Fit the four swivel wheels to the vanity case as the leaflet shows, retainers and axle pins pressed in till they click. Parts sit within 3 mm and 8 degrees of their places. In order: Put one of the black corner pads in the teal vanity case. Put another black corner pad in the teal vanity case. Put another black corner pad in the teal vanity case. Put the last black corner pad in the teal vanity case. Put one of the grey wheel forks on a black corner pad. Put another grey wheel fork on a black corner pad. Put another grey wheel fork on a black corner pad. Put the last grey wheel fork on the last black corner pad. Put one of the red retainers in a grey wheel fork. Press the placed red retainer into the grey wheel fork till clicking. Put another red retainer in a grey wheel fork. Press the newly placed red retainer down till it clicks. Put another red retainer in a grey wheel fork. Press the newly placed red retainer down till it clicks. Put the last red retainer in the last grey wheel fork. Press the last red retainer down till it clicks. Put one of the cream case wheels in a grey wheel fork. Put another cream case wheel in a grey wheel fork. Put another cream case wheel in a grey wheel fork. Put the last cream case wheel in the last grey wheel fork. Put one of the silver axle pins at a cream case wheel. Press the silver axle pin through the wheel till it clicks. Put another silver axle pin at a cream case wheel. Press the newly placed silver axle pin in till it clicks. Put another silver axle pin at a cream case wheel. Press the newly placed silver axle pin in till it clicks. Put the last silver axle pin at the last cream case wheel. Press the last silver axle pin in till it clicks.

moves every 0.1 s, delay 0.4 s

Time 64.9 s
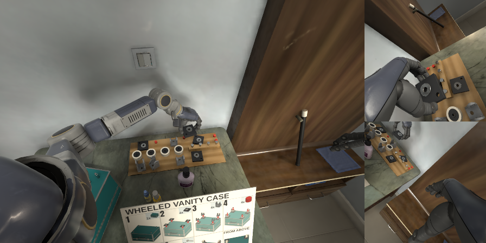C547 R620600300500600500451500587096t515488623i521606624m504606625r487607622l472604602e628574207 L508643367500600501407501464053t515491624i524422625m506422625r490458556l478458551e422597313

L499499500500500501500
hold
L500500499
B501500506
B502501517
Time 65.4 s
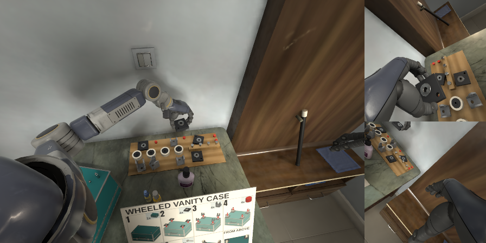C547 R620600300500600500451500587096t515488623i521606624m504606625r487607622l472604602e628574207 L500636368501600500409501460053t515491624i524422625m506422625r490458556l478458551e416594311

B504502530
B506503541
L498500501500500499500 B508504551
B509505560
B509505567
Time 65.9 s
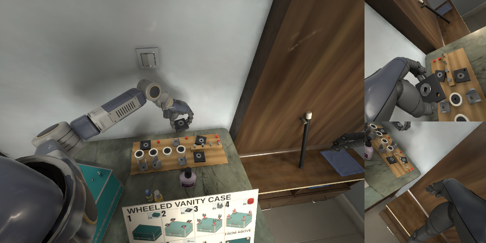C547 R620600301500600500451500587096t515488623i521606624m504606625r487607622l472604602e628574205 L500636369499600500408499460053t515491624i524422625m506422625r490458556l478458551e417594312

B510505572
B510506576
B510506577
B510506576
B510505573
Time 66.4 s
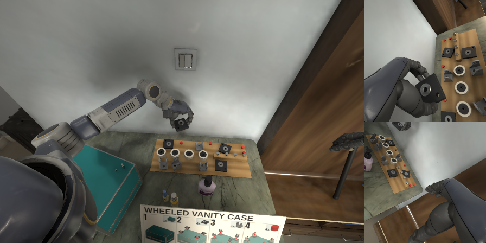C547 R620600300500600500451500587096t515488623i521606624m504606625r487607622l472604602e628574202 L500636368500600500408500460053t515491624i524422625m506422625r490458556l478458551e418594312

B510505568
B509504561
B507504553
B506503543
B505502532
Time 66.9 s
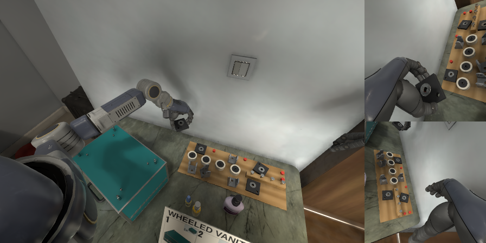C547 R620600300500600500451500587096t515488623i521606624m504606625r487607622l472604602e628574202 L500636368500600500408500460053t515491624i524422625m506422625r490458556l478458551e418594312

B503501520
hold
hold
hold
hold
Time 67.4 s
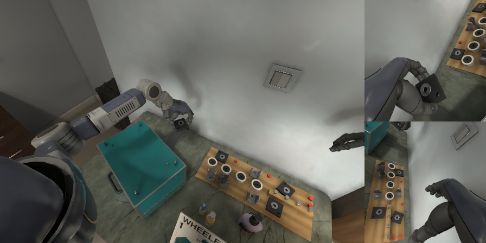C547 R620600300500600500451500587096t515488623i521606624m504606625r487607622l472604602e628574205 L500636368500600500408500460053t515491624i524422625m506422625r490458556l478458551e417594311

hold
hold
L491499501500499500500
L482498502500497500500
L470497503500495500500
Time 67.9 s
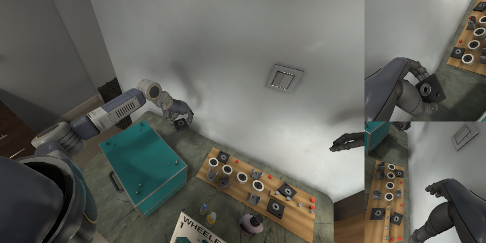C547 R620600300500600500451500587096t515488623i521606624m504606625r487607622l472604602e628574207 L500636368500600500408500460053t515491624i524422625m506422625r490458556l478458551e416594311

L460497505500493500500
L453498507500492500500e480499481
L449497508500491500500e479498480
L447497508500491500500e481498480
L448497508500491500500e484499481
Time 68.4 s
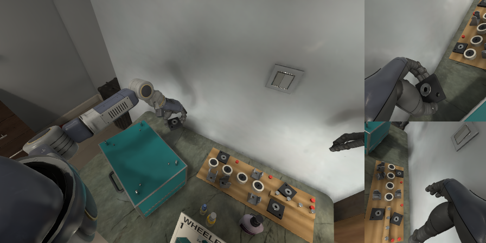C547 R620600300500600500451500587096t515488623i521606624m504606625r487607622l472604602e628574207 L491635370500600500411500455053t515491624i524422625m506422625r490458556l478458551e412594308

L452497507500491501500e487498484
L457497506500492501500e490498487
L467497505500495500500e493498491
L478498503500496500500
L489499501
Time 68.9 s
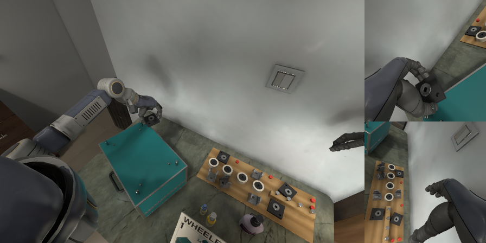C547 R620600300500600500451500587096t515488623i521606624m504606625r487607622l472604602e628574207 L466634374500600500419501442053t515491624i524422625m506422625r490458556l478458551e402594296

hold
hold
L500499499
hold
Lt501475497m500512498r500499499
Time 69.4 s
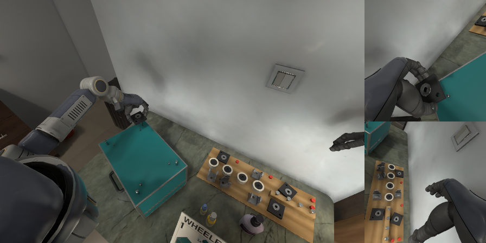C547 R620600300500600500451500587096t515488623i521606624m504606625r487607622l472604602e629574207 L451633377500600500425500434053t515491624i524422625m506422625r490458556l478458551e399593291

L500500499
L501503499
L502505500499500500500
L502505500
L501504499499500500500
L501505499
L501505499
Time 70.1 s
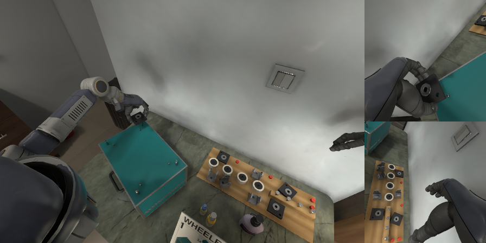C547 R620600300500600500451500587096t515488623i521606624m504606625r487607622l472604602e628574207 L451634377500600500425500434053t515491624i524423625m506422626r490457556l478458551e399594292

L501505500499500500500
L501505500
L501505499
L500505499
L499504499
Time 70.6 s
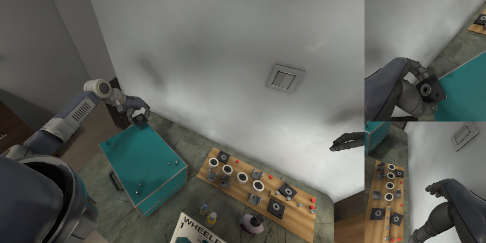C547 R620600300500600500451500587096t515488623i521606624m504606625r487607622l472604602e628574207 L452637377500600498425499434053t515491624i524423625m506422626r490457556l478458551e400595292

L500504499
L500505499
L500506499
L500505499
L500505499
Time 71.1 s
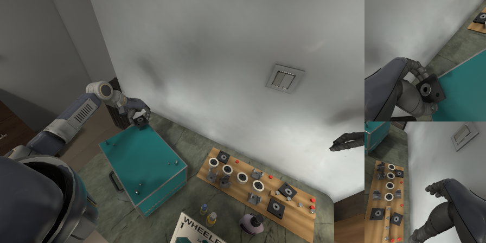C547 R620600300500600500451500587096t515488623i521606624m504606625r487607622l472604602e628574207 L452640377500600497425498434053t515491624i524423625m506422626r490457556l478458551e401596293

L500505499
L499505499
L499504499
L500505499e500499500
L500505499
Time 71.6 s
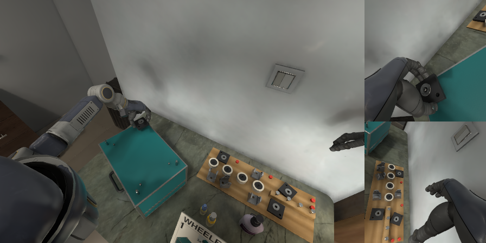C547 R620600300500600500451500587096t515488623i521606624m504606625r487607622l472604602e628574207 L452644377500600497425498434053t515491624i524423625m506422626r490457556l478458551e401598292

L499504499
L500503498
hold
L500500499
hold
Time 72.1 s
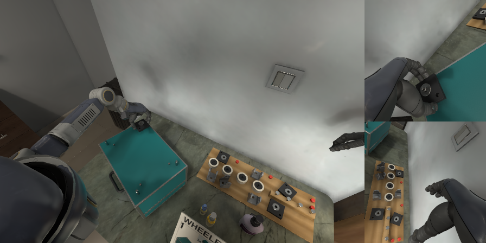C547 R620600300500600500451500587096t515488623i521606624m504606625r487607622l472604602e628574207 L452647377500600497425498434053t515491624i524423625m506422626r490457556l478458551e402598292

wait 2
Lt501486499i499507499m500507498
Lt500499500i500501500m500501500
Lt500501500i500499500m500499500
Lt500502500i500497500m500497500
Lt500503500i500496500m500496500
Lt500506500i500491500m500491500r500501502l500501501
Lt500512500i500484500m500484500r500502504l500502504
Lt500511500i500484500m500484500r500502507l501503504
Lt500506500i500489500l501501505
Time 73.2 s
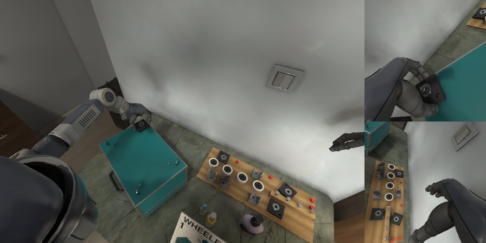C547 R620600300500600500451500587096t515488623i521606624m504606625r487607622l472604602e628574207 L452647377500600497425498434058t515494624i524421625m506421626r490457556l478458551e402599292

hold
Lr500500502l500500503
Lr500500502
L499495499r500500502l500500502
L500486499r500500502
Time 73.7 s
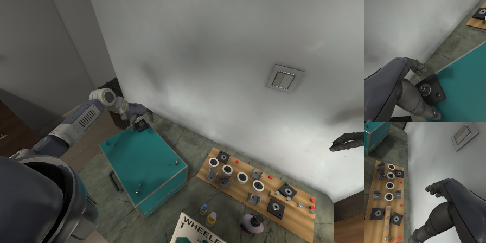C547 R620600300500600500451500587096t515488623i521606624m504606625r487607622l472604602e628574207 L452647377500600497425498434089t515506624i524402625m507402626r490459562l479461555e402599292

L507481498500499500500
L522483495500498500500
L537489493501497500500e504496510
L548497491501496500500
L554504489500495500500
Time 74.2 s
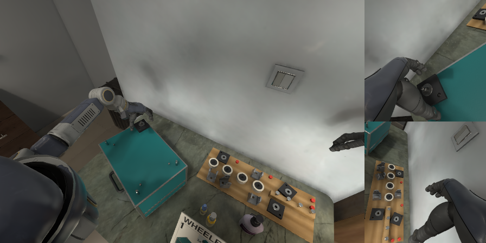C547 R620600300500600500451500587096t515488623i521606624m504606625r487607622l472604602e628574207 L452645377500600497425498434090t515506625i524401626m507401626r490459565l478461559e401598292

L556507489500495500500
L556507490501495500500e521505520
L555509489501495499500e524505521
L554513489500495499500e529508520
L553516490500495500500e533510519
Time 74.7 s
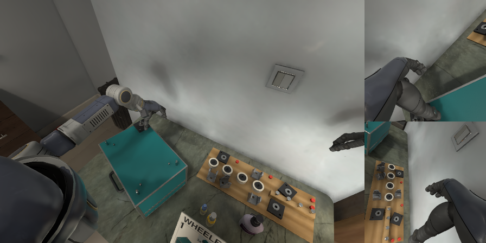C547 R620600301500600500451500587096t515488623i521606624m504606625r487607622l472604602e628574207 L473641374500600498429498430090t515506625i524401626m507401626r490459566l478460559e405597297

L552518490501495500500e536511517
L551521490501495500500e538512514
L550524490501495500500e540512512
L548525490501496500500e542511509
L547527490501496499500e543510507
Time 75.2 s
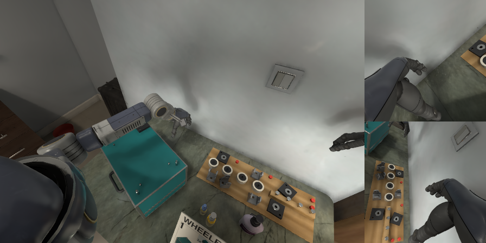C547 R620600300500600500451500587096t515488623i521606624m504606625r487607622l472604602e628574207 L503647369500600498436498423090t515506625i524401626m507401626r490459566l478460559e419601308

L547528491501495499500e545508505
L546527492501495499500e547506503
L542525492501496500500e546503501
L535521493501496500500e540501499
L526515495e530500499
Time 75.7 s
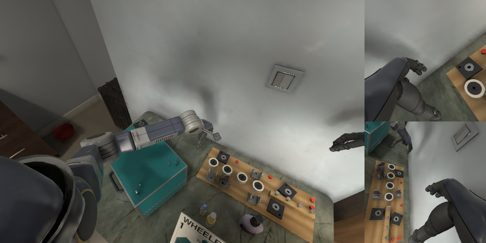C547 R620600300500600500451500587096t515488623i521606624m504606625r487607622l472604602e628574207 L530661364500600499443499418090t515506625i524401626m507401626r490459566l478460559e441607314

L516509497500498499500
hold
L500499499
L498499499
hold
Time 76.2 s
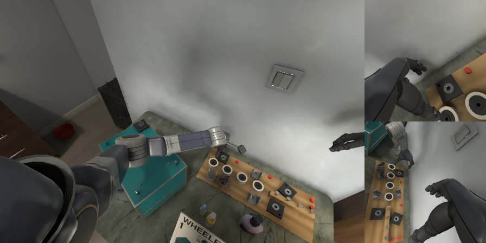C547 R620601300500600500451500587096t515488623i521606624m504606625r487607622l472604602e628574207 L550673361499600500449499414090t515506625i524401626m507401626r490459566l478460559e463609315

hold
L502509498t500497500i500503500m500503500
L504518496501501500500t500496500i500504500m500504500
L505525495t500496500i500504500m500504500
L504528496t500496500i500504500m500505500
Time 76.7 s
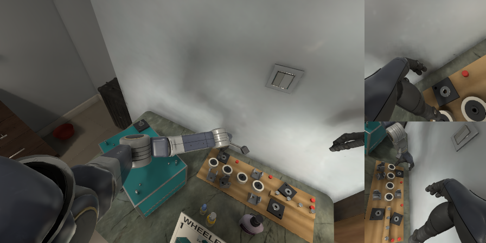C547 R620600300500600500451500587096t515488623i521606624m504606625r487607622l472604602e628574207 L553675360500600500450500413090t515506625i524401626m507401626r490459566l478460559e465609315

L502526497t500496500i500504500m500505500
L500519499t500496500i500504500m500505500
L499510499t500497500i500504500m500505500
L499503499t500497500i500504500m500505500
Lt500497500i500504500m500505500
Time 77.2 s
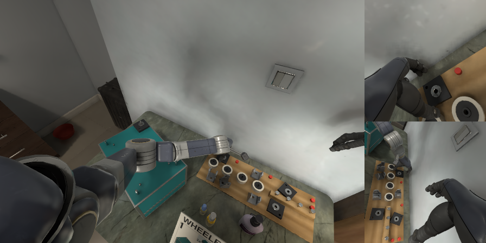C547 R620600300500600500451500587096t515488623i521606624m504606625r487607622l472604602e628574207 L555685359499600500449500414080t515501625i524406626m506406626r490459566l478460559e470611312

Lt500497500i500504500m500505500
Lt500497500i500504500m500505500
Lt500497500i500504500m500505500
Lt500497500i500504500m500505500
Lt500497500i500504500m500505500
